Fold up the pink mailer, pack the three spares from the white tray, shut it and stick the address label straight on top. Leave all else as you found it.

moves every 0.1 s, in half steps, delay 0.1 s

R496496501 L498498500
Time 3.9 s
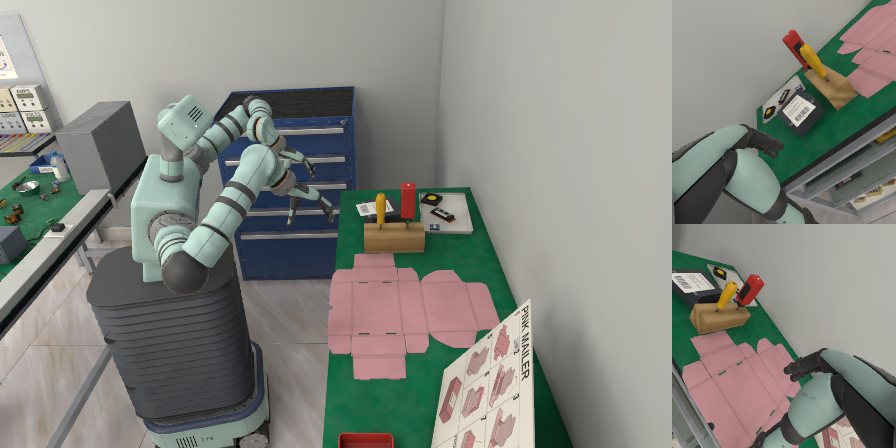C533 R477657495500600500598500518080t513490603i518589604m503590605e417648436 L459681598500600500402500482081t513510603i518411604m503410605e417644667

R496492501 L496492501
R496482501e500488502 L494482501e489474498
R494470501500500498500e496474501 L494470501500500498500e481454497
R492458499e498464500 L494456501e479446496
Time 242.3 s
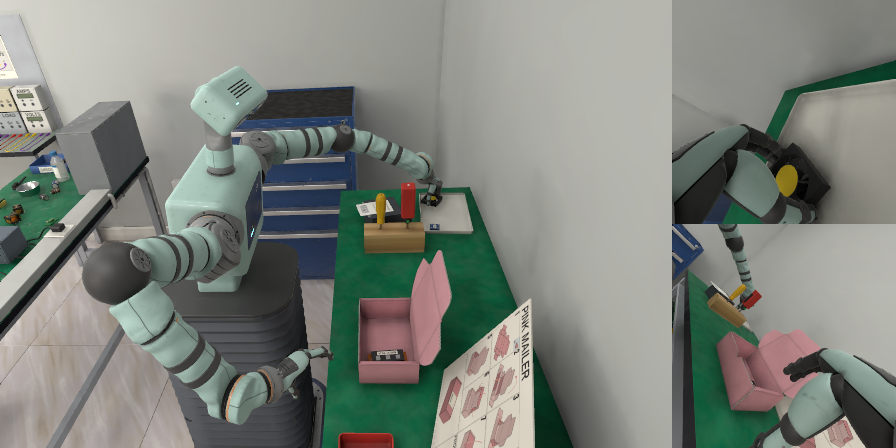C533 R479696408536587534564450559080t513489603i518588605m503590606e417605383 L578727630500600500443500418054t513494605i517427605m503427605e496653609

L494444501
L488392502
L465380500
L442388494500504500500e443418557
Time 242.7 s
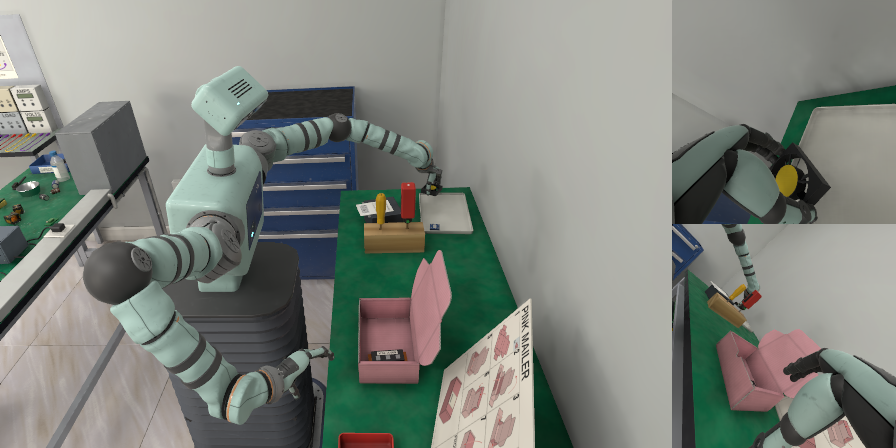C533 R479696408536587534564450559080t513489603i518588605m503590606e417605383 L575709630500600500443501418054t513494605i517427605m503427605e490641617

L432400469498512500500e434422552
L432412445498522502500
L434422426498530502500
L439426415498532502500
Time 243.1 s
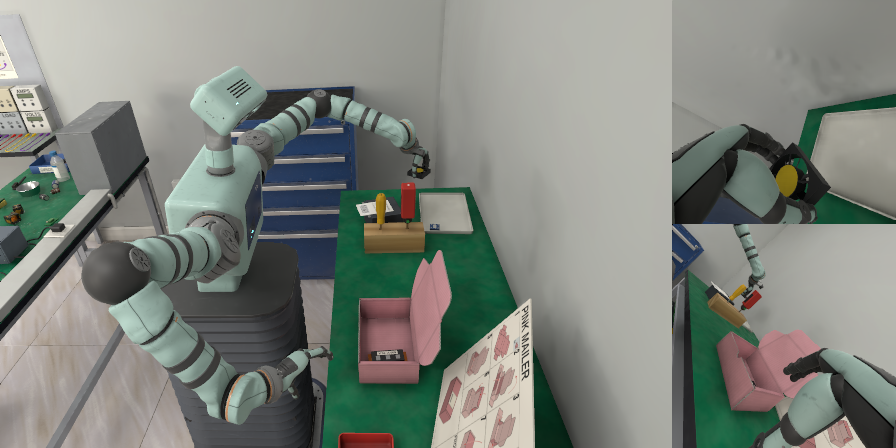C533 R479696408537587534564450559080t513489603i518588605m503590606e417606383 L563692622501600501433501426054t513494605i517427605m503427605e479629625

L440428413499534504500
L438428413499534504500
L438428413498534502500
L440430413498536502500
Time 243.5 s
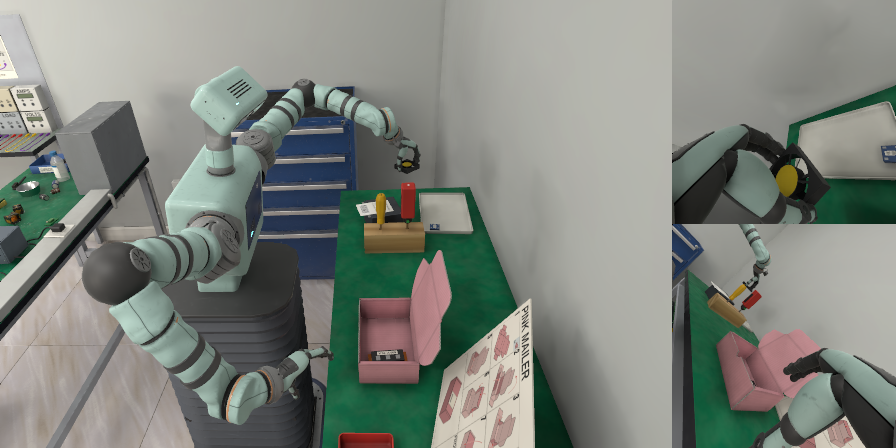C533 R479696408536587534564450559080t513489603i518588605m503590606e417606383 L549677603501600501417501445054t513494605i517427605m503427605e468621630

L440434409498538502500
L441440403498538502500
L445454396498540502500
L449468391498544502500e514482487
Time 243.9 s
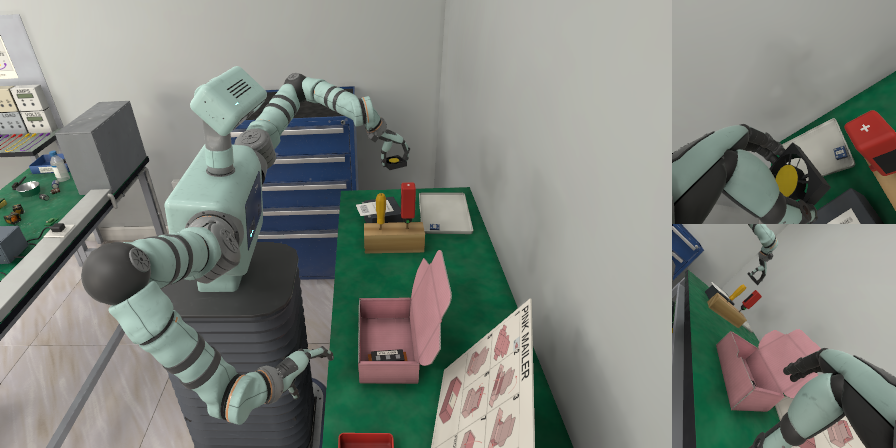C533 R479696408537587534564450559080t513489603i518588605m503590606e417606383 L537664583501600500405501470054t513494605i517427605m503427605e463616631

L454484386498546502500e529480479
L459498381498546502500
L463510381498546502500t500478497
L465518380498546500500
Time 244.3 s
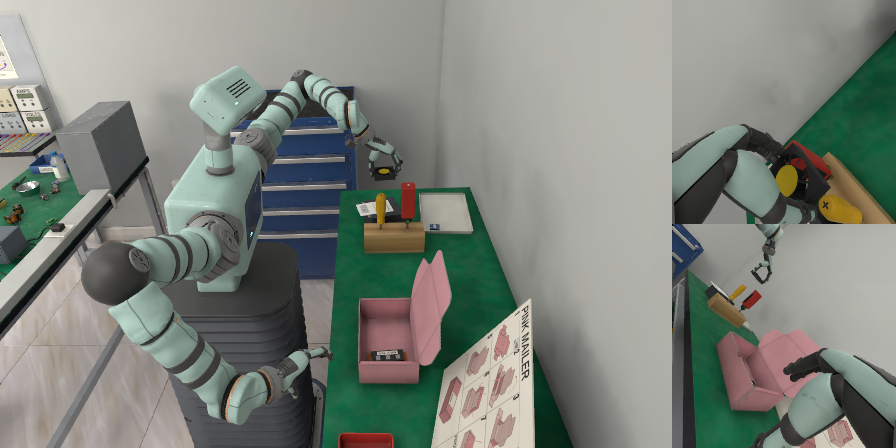C533 R479696408536587534564450559080t513489603i518588605m503590606e417606383 L527662558500600501400500504054t513494605i517427605m503427605e469613627

L465520380498546500500
L467522382498548500500
L473526381498548500500
L479532380498548500500
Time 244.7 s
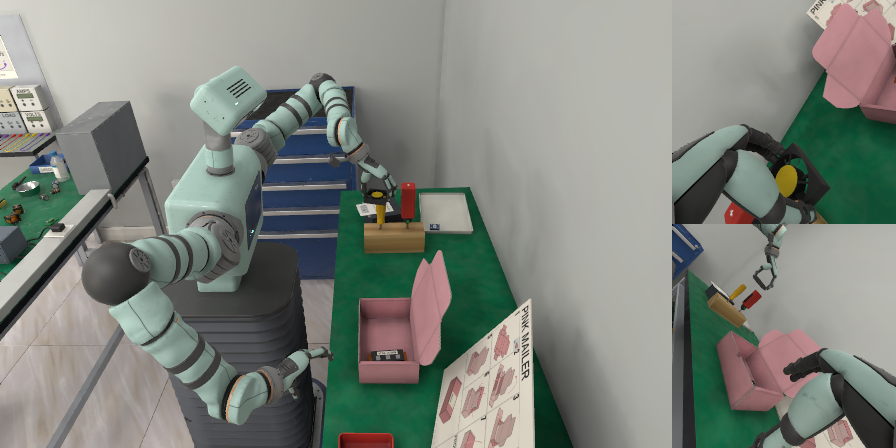C533 R479696408536587534564450559080t513489603i518588605m503590606e417605383 L520667532500600501407500538054t512494604i517427605m503427605e484613616

L488538382498552500500
L496544385498552500500
L507548389498552500500
L514554392498552498500
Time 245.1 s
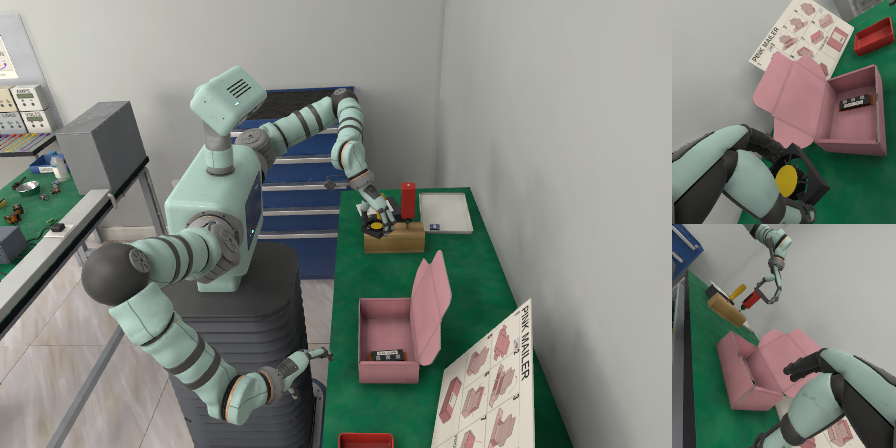C533 R479696408536587534564450559080t513489603i518588605m503590606e417605383 L519676506500600501428499569054t512494604i517427605m503427605e500621598

L518558393496552499500
L522560395496552499500
L525560396498552498500
L523562401498550498500
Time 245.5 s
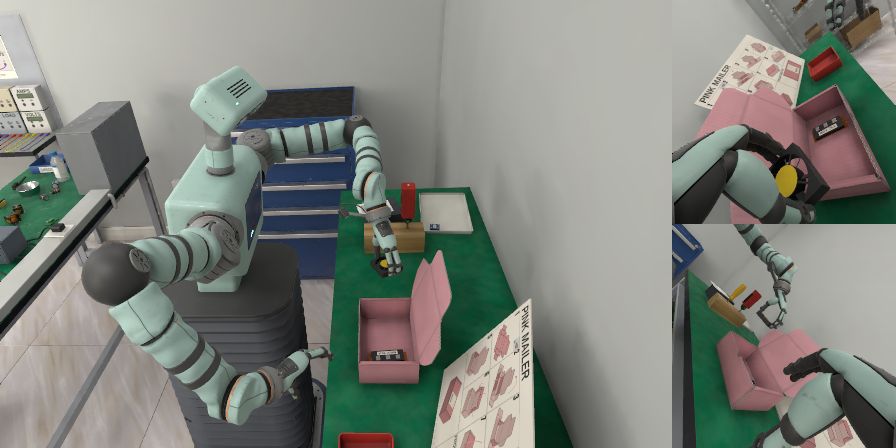C533 R479696408536587534564450559080t513489603i518588605m503590606e417605383 L524691479500600501465498594054t512494604i517427605m503427605e510639574

L519576420496542499500
L512584443496530499500
L505556471498514498500
hold
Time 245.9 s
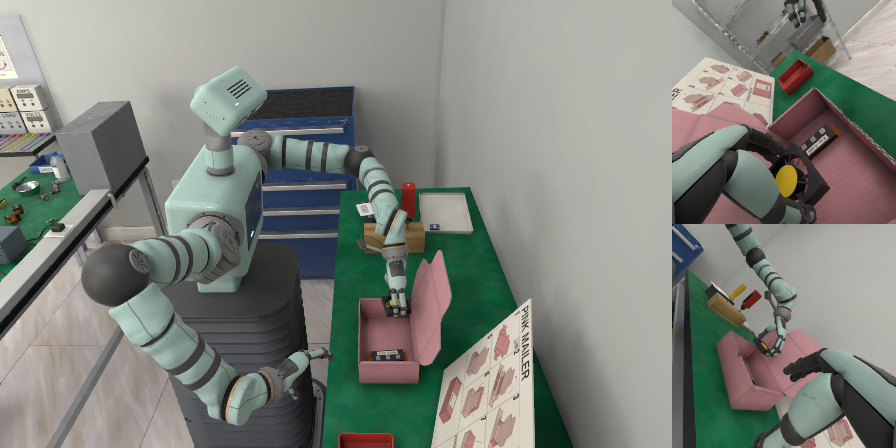C533 R479696408536587534564450559080t513489603i518588605m503590606e417605383 L527707466499600501487499599054t512494604i517427605m503427605e510653560

hold
L496498503
hold
hold
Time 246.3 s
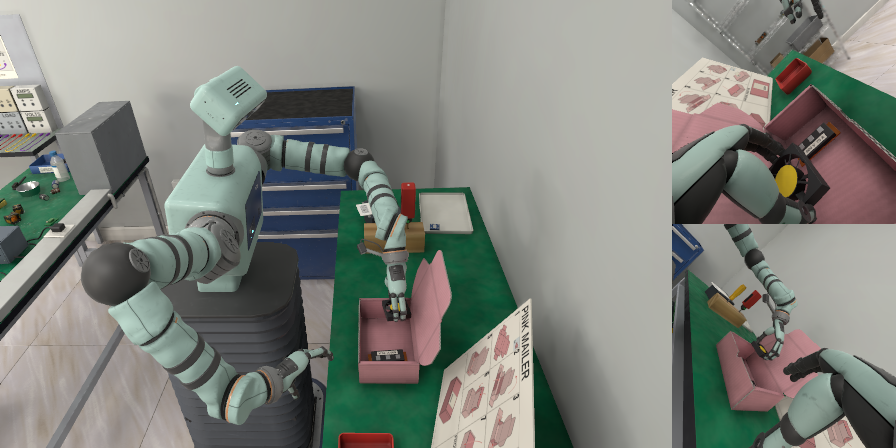C533 R479696408537587534564450559080t513489603i518588605m503590606e417605383 L527707466500600500487500599054t512494604i517427605m503427605e509653560

L498530500
L498562500
L498570502
L496566503
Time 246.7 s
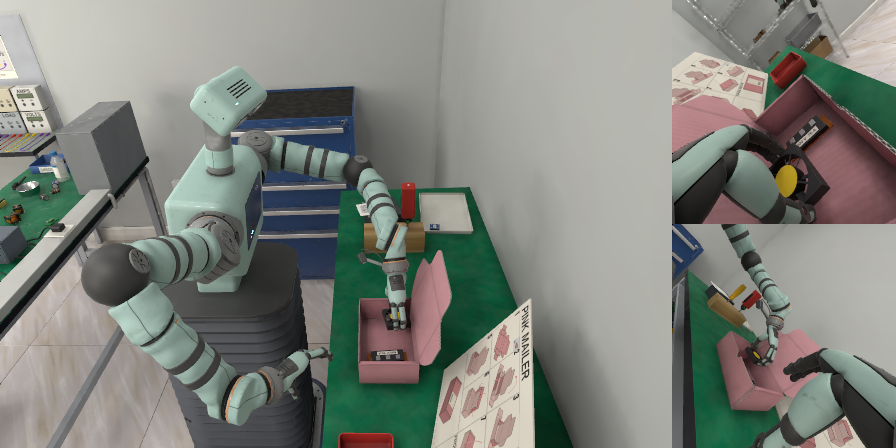C533 R479696408536587534564450559080t513489603i518588605m503590606e417605383 L527716466500600500487500599054t512494604i517427605m503427605e509658559

L496550503
L496530501
L498512500
L498500502
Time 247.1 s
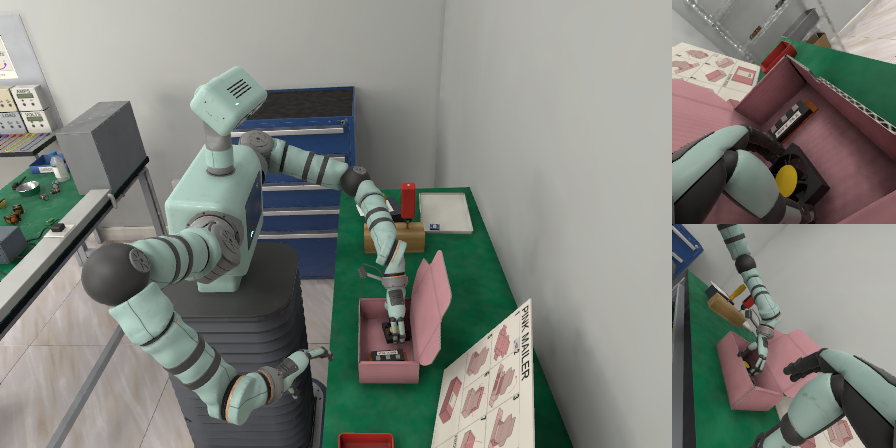C533 R479696408536587534564450559080t513489603i518588605m503590606e417605383 L527727466500600500487500599054t512494604i517427605m503427605e506665558

hold
hold
L498496502500502500500
hold
Lt501489500i500507500m500505500
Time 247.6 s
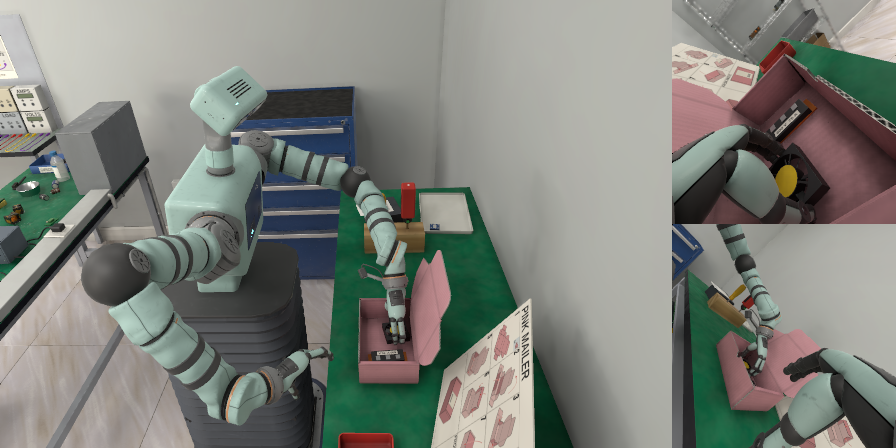C533 R479696408536587534564450559080t513489603i518588605m503590606e417605383 L527727466500600500488500599054t512494604i517427605m503427605e506666558

Lt499500500i500501500m500501500
Lt500501500i500499500m500499500
Lt500501500i500498500m500498500
Lt500501500i500497500m500497500
Lt500502500i500497500m500497500
Lt500508500i500492500m500492500
